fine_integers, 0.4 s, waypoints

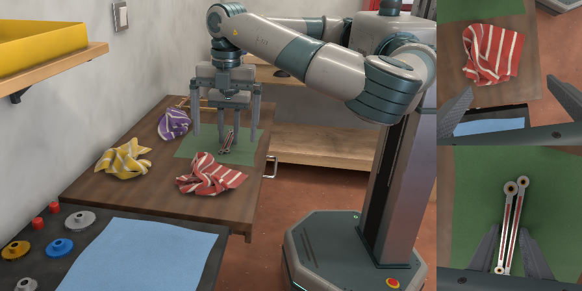R 552 110 823, 0 0 -100, 98 -21 0, 36. L 573 393 976, 1 0 -100, -98 21 -1, 128. Base. Camera 594 1177 1333, -1 -89 -45, -100 1 1
55163,11050,82308,24429,19744,-25,3559,57279,39331,97573,-19664,24437,-75,12800,0,0,0

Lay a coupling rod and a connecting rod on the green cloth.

55188,11039,84906,24405,19744,68,3796,57303,39311,97600,-19838,24394,-126,12800,1,0,0
